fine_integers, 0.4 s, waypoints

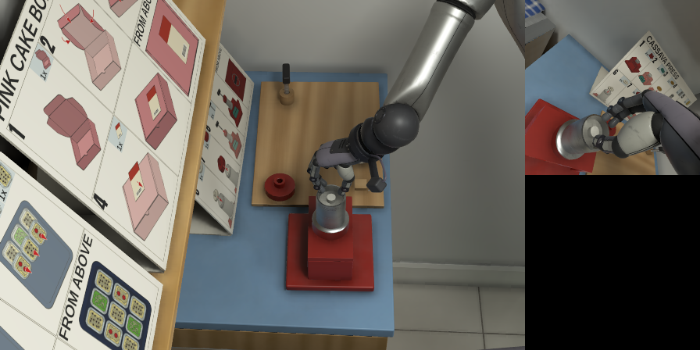R 485 -90 198, 0 0 -100, 90 -43 0, 21, tips 13 22 105, 20 55 105, 5 56 106, -9 35 50. Base. Camera 615 860 1352, -1 -65 -76, -100 7 -4
48528,-9008,19813,26588,16695,9,2077,1289,2208,10491,2040,5472,10534,529,5618,10561,-865,3533,4973,0,0,0

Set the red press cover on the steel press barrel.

48137,-10265,19741,26449,16936,4,4480,1243,653,10446,2027,7199,10506,521,7101,10511,-864,3394,5537,-11,-5,1
